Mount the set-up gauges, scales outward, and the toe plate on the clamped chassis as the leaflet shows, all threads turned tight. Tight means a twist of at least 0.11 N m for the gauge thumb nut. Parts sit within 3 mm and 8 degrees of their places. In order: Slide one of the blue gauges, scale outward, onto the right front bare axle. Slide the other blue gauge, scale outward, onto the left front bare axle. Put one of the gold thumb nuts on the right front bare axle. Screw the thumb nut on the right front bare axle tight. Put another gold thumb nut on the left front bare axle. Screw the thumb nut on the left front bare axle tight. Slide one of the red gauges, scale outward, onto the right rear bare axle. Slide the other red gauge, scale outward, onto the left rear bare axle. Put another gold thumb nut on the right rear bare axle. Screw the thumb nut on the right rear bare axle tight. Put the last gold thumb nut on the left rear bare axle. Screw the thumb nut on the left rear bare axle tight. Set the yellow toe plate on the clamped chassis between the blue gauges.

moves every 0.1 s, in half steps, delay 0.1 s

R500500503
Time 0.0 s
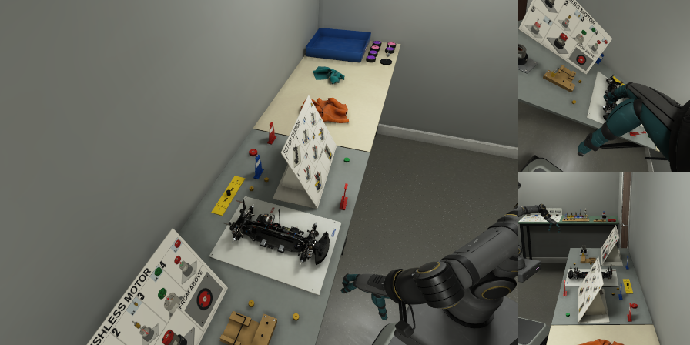C543 R548688339500600500427500568081t513490603i518589604m503590605e638644362

R500494503
R500480503e500482500
R500460503e500464500
R500444503e500450500
R500440503e500448500
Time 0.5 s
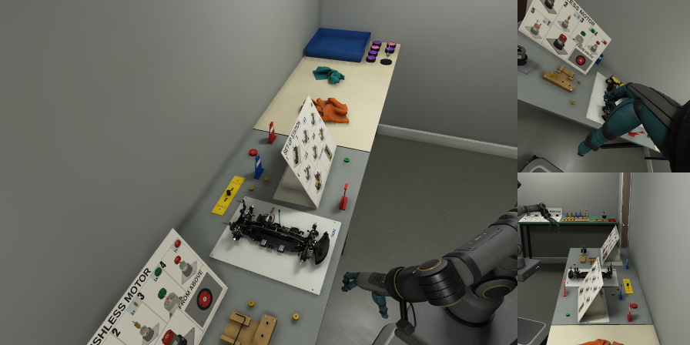C543 R548685339500600500427500568081t513490603i518589604m503590605e638641362

R500444503e500448500
R500456503e500448500
R500474503e500462500
hold
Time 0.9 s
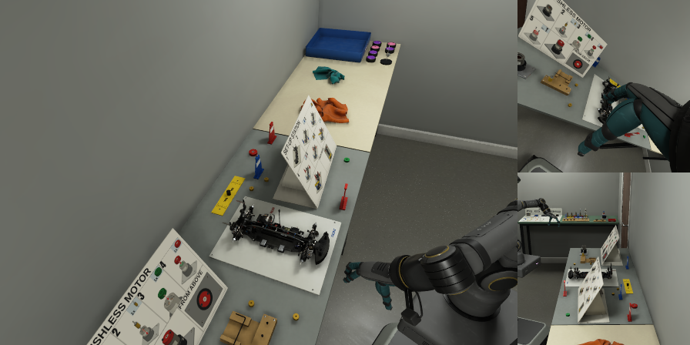C543 R548675339500600500427500568081t513490603i518589604m503590605e638632362

hold
hold
hold
hold
B502501502
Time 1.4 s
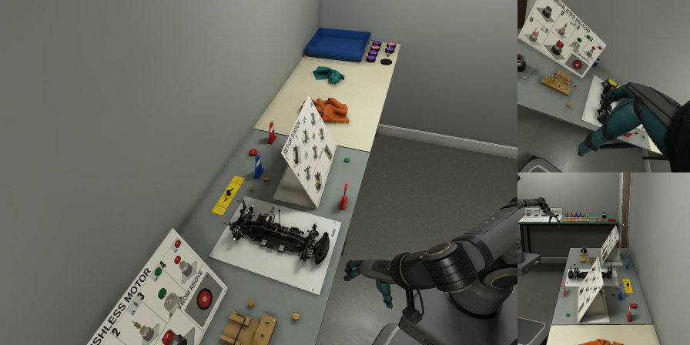C543 R548674339500600500427500568081t513490603i518589604m503590605e638629362

B510504509
B522508519
B535513530
B545518538
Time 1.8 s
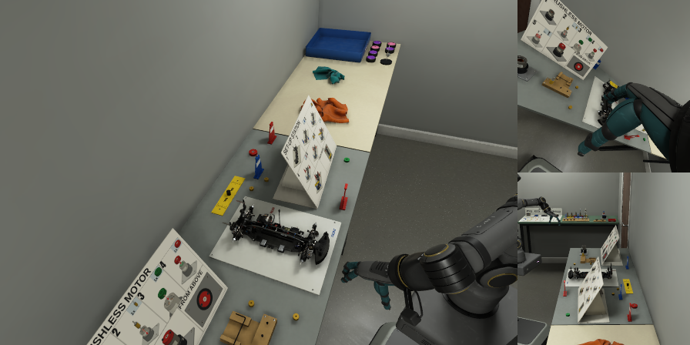C543 R543674338500600500424500565081t513490603i518589604m503590605e629629365

B553521545
B558523550
B560524552
B559524552
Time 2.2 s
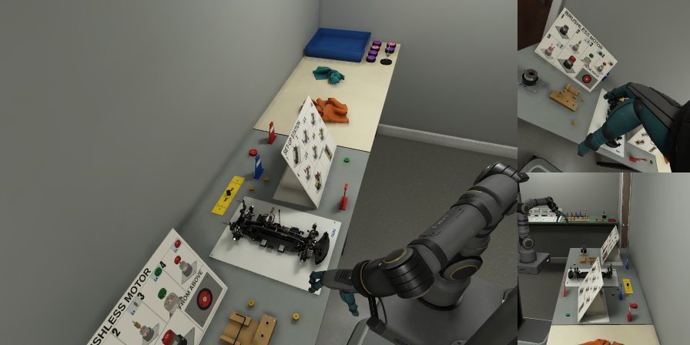C543 R526674333500600500417500556081t513490603i518589604m503590605e611629369

B555523549
B550521544
B542517536
B531512527
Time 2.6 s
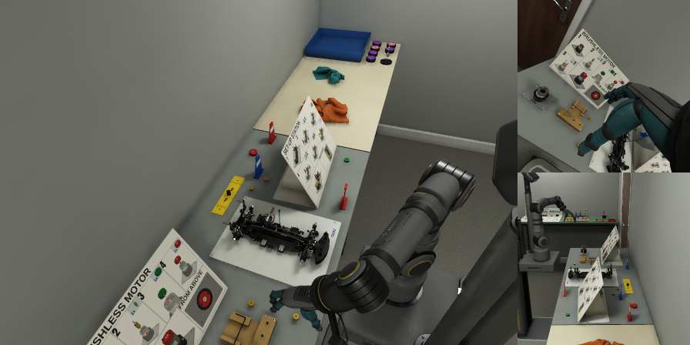C543 R506674324500600500410500543081t513490603i518589604m503590605e586629372

B518507516
hold
hold
hold
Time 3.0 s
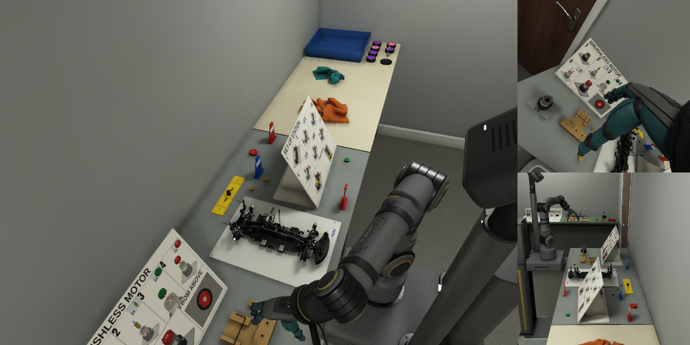C543 R499674320500600500408500538081t513490603i518589604m503590605e576629372

hold
hold
R499500503
hold
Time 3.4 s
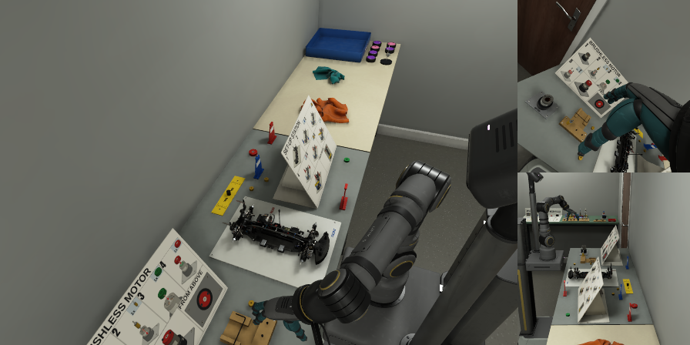C543 R500674320500600500408500539081t513490603i518589604m503590605e576629372

hold
R495486518498500501500t500501500i500499500m500499500
R493472537496500502500t500506501i500494501m500493500
R486448569494502505500t500512501i500489501m500488500
R482428593492502506500t500515501i500486501m500488500
R474418609490502507500t500512500i500488500m500488500
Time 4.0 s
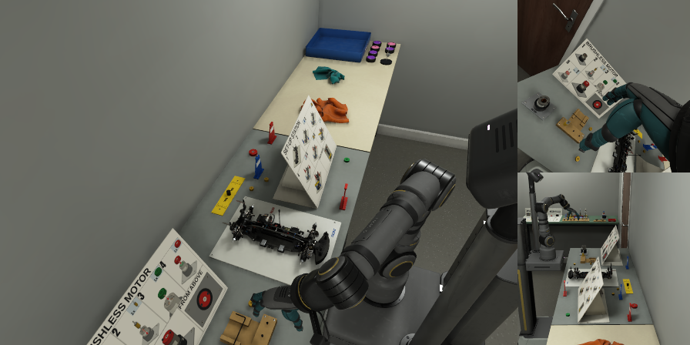C543 R499670325499600499408500539074t513496604i518582605m503583605e580630374

R470422616488502508500t500511500i500489500m500488500
R460440621488502508500t500512500i500490500m500488500
R451460625488504508500t500511500i500489500m500488500
R435480626491504509500t501510499i500494499m500497499
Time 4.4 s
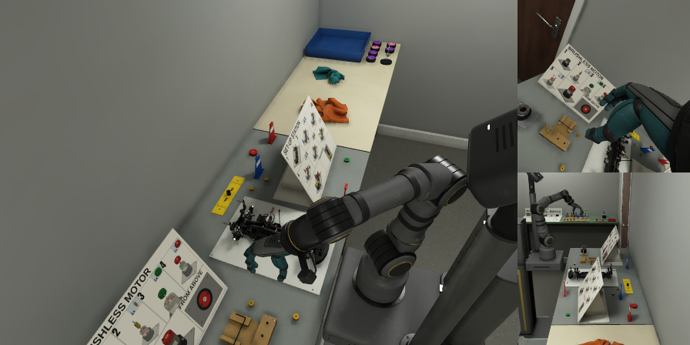C543 R492656347494599491408498540040t513513605i518565606m503566605e588631378

R426492624491504509500t500499500i500498500m500499500
R415498620491502509500t500501500i500499500m500498500
R408502614489502510500t501513497i500490498m500494499
R403506610489502510500t500501500i500498500m500498500
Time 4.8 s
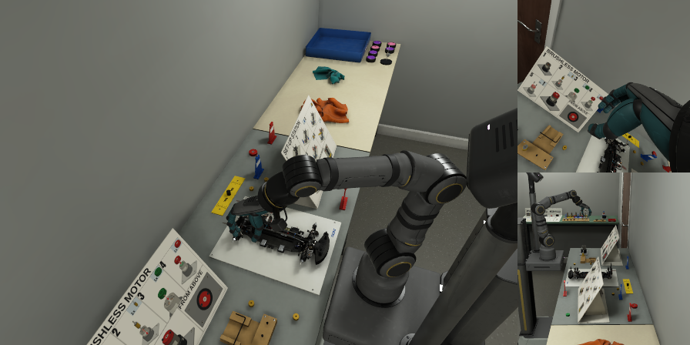C543 R481654366490598485409497542033t513517605i518561605m503562605e585630378

R405514604489504510500t500508498i500495499m500497499
R408530596489504510500t499495501i500504501m500501501
R414550589489504510500
R420572580489502510500
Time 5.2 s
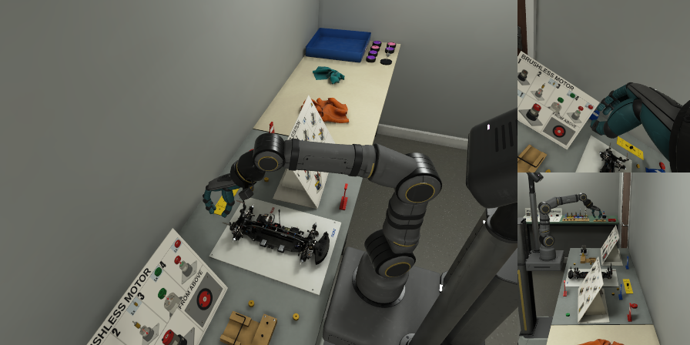C543 R462657386484596478410495544023t513523604i518557605m503559605e569629378

R426590573489502510500
R431604565489502510500
R434614562489504510500
R435618559489504510500
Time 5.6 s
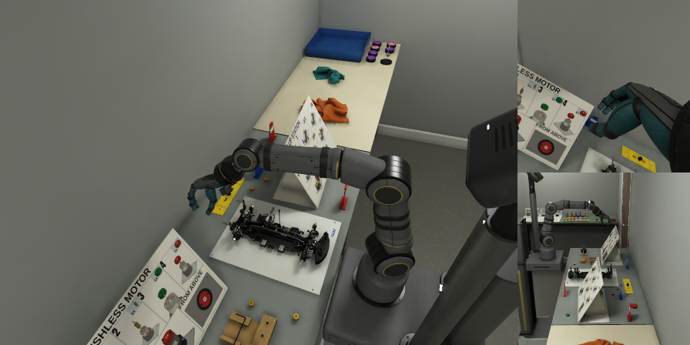C543 R450670398479594472411493545028t512520604i518559605m503560606e559631378

R435620559489504510500
R435618559489502510500
R435618559489502510500
R435618559489502510500
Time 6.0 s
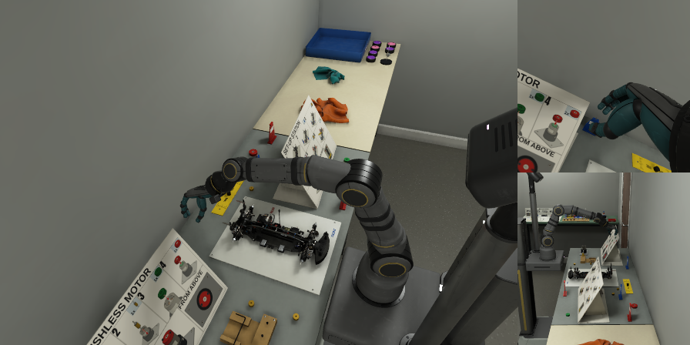C543 R438691408473591467412491547028t512519604i518559605m503560606e545636383

R434620558488502508500
R434618558488502508500e423584563
R433618556487502510500e428598563
R435616555487502510500e436610561
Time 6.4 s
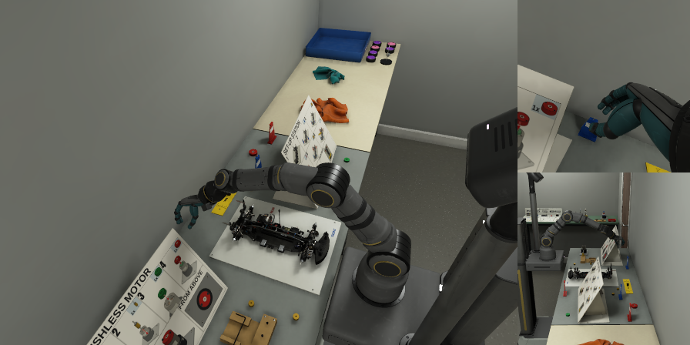C543 R427712419469587462413490549028t512519604i518559605m503560606e531648393

R439612553489504510500
R450590544491502509500
R464564528493502508500
R479534512
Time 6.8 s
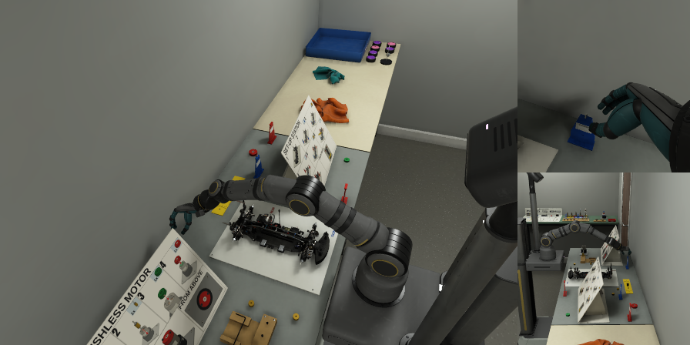C543 R416732429464583457414489551028t512519604i518559605m503560606e520668403

hold
R498502501
hold
hold
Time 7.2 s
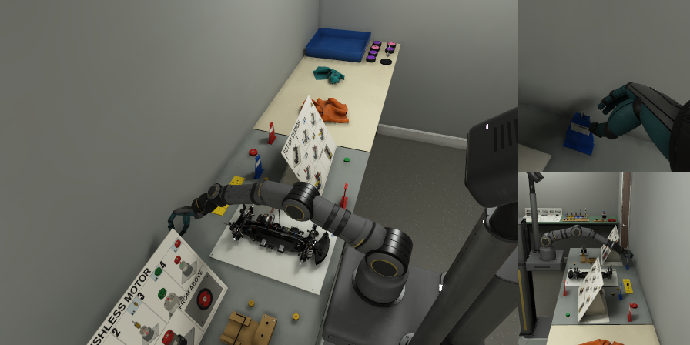C543 R413736431462581456415488551028t512519604i518559605m503560606e518675405

hold
hold
R500496500
hold
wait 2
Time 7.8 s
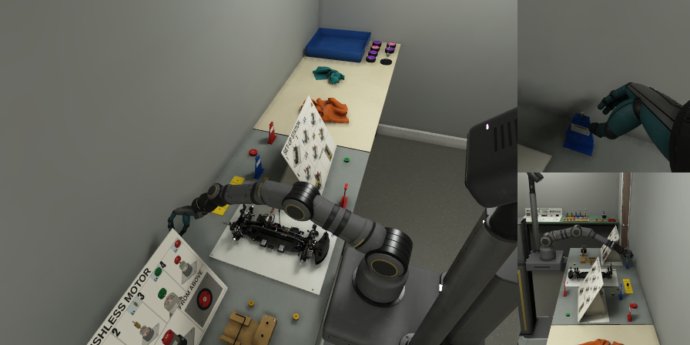C543 R413736431462581456415488551028t512519604i518559605m503560606e519674405

R499506494499494498500
R498514486499490498500
R492524479500490500500
R490528478500492500500
R488532479
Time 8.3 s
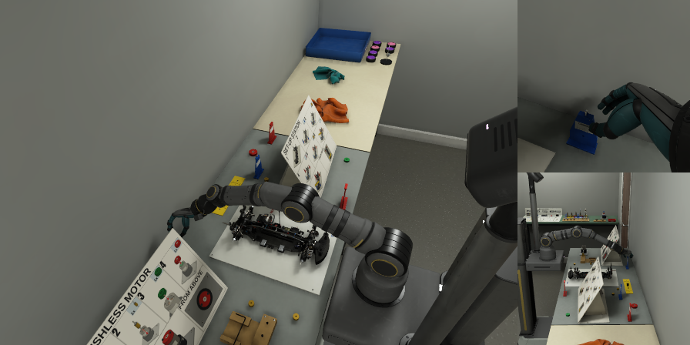C543 R413738429465581454413489547028t512519604i518559605m503560606e518677405

R489532481
R491526485
R492518488
hold
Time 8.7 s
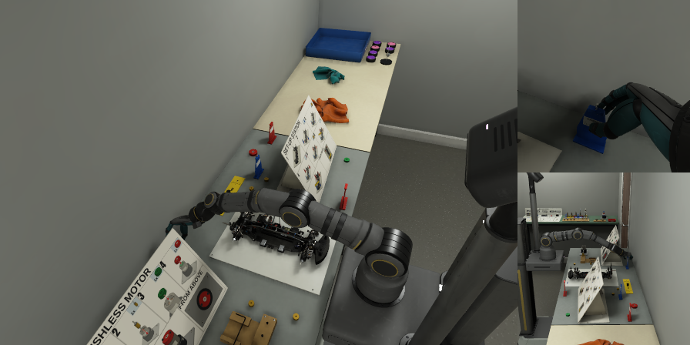C543 R411743425466581453412489546028t512519604i518559605m503560606e516682405

hold
R500500500
Rt500503500i500497500m500497500
Rt500505500i500495500m500494500
Ri500494500
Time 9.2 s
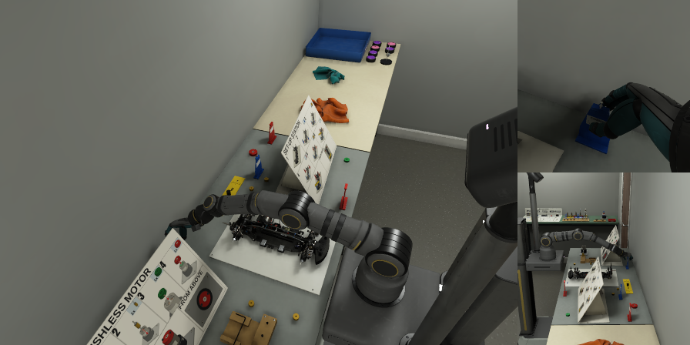C543 R410745424466581453412489546025t513521604i518558605m503558606e516683404

R501498502t500504500i500494500m500494500
Rt500504500i500494500m500494500
Ri500494500m500494500
Rt500504500i500494499m500494499
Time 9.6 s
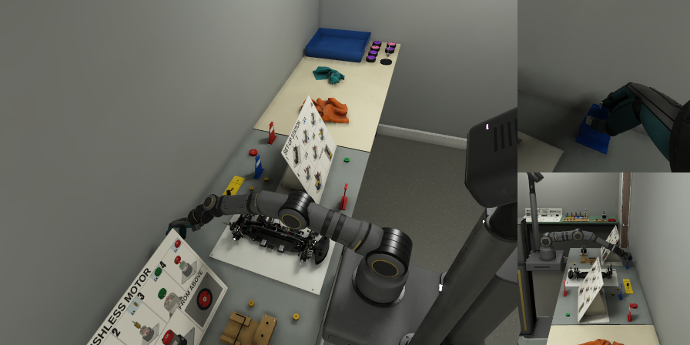C543 R410745424466581453412489546011t513526604i518550606m503550606e516683404

Rt500504500i500494499m500494499
Rt500504500i500495500m500495500
Rt500504500i500496500m500496500
Rt500501500i500499500m500500499
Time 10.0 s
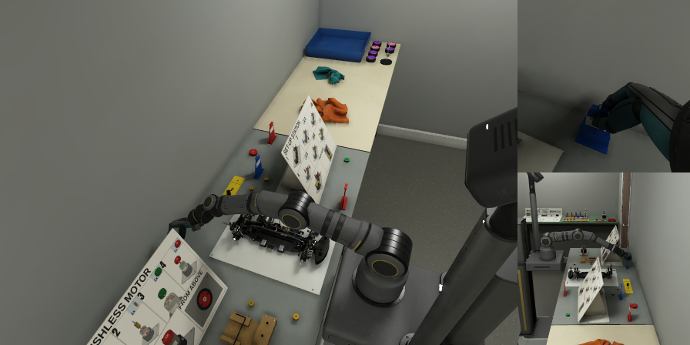C543 R410745424466581453412489546002t513530605i518544606m503544606e516683404

Rt501507498i499496498m500498499
Rt501514494i499493496m500496497
Rt502517493i499490495m500495497
hold
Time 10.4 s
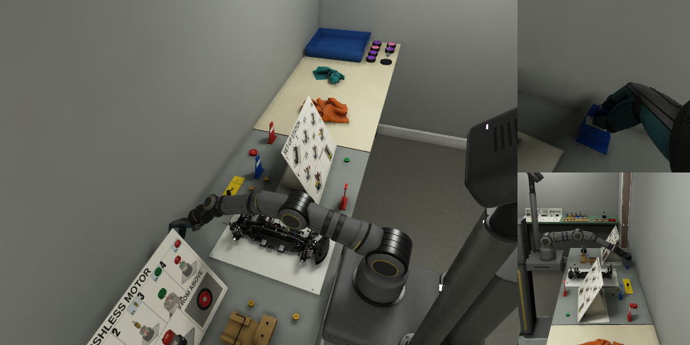C543 R410745424466581453412489546000t513532604i517544605m503544605e516683404

R501490502i499489495m501494497
R501482502
R501466502
R502458499
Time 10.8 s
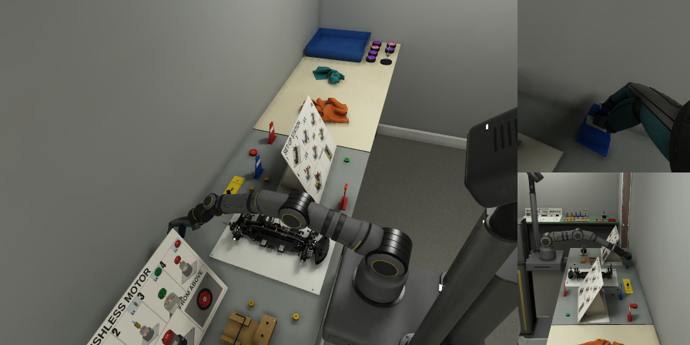C543 R410743424466581453412489546000t513532604i516544605m504543604e516682404

R502458499
R502468499
R501480502
hold
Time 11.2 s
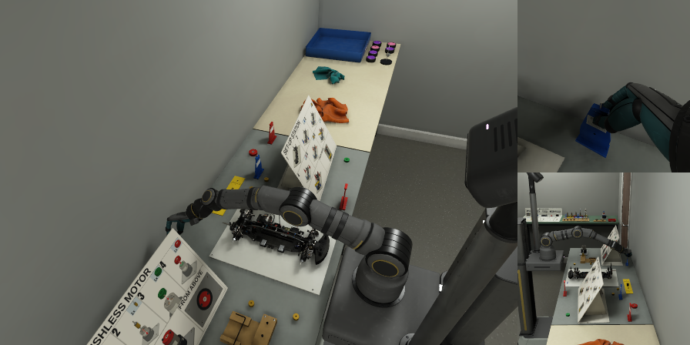C543 R410736424466581453412489546000t513532604i516544605m504543604e517677403

hold
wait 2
Rt501515494m500495498
hold
hold
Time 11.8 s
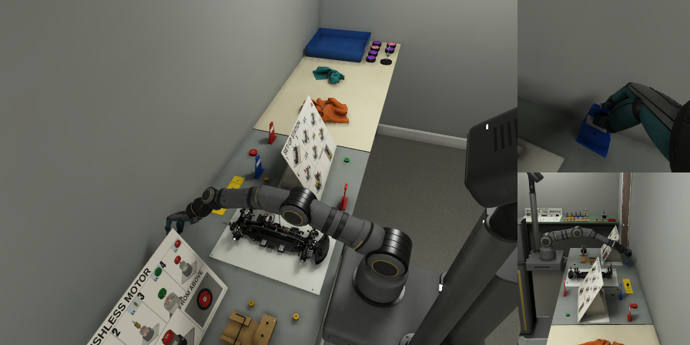C543 R410736424466581453412489546000t513532604i516544605m504543604e517677403

hold
R501486502
R501470502
R501440502
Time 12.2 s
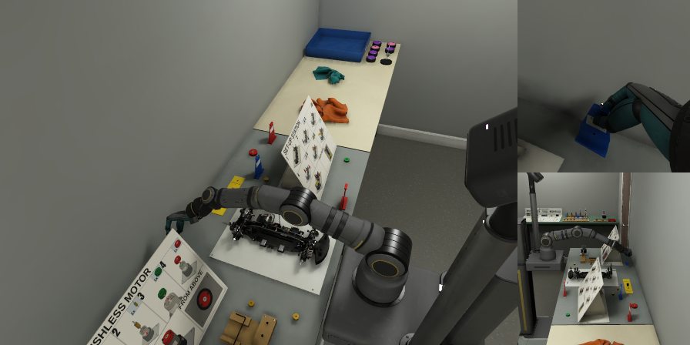C543 R410734424466581453412489546000t513532604i516544605m504543605e517677403

R502416499
R502400499
R502400499
R501418502t500515494
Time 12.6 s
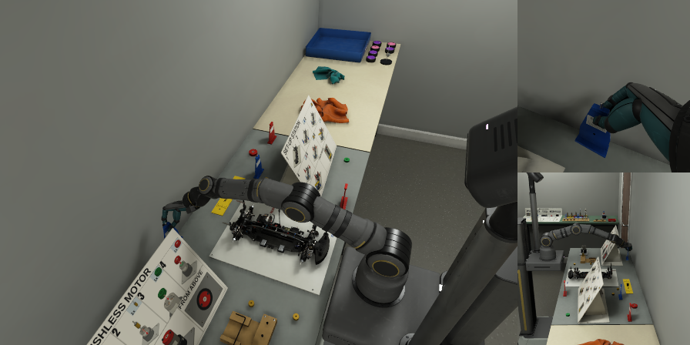C543 R410721424465581453412489546000t513532604i516544605m504543605e518671401

R500442500
R500470500
hold
hold
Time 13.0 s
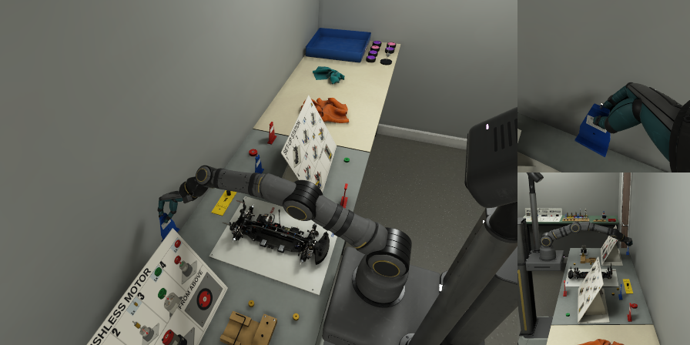C543 R410711424466581453412489546000t512532604i516544605m504543605e519668400

hold
B499499500
R503498501 B495493500
B488481500
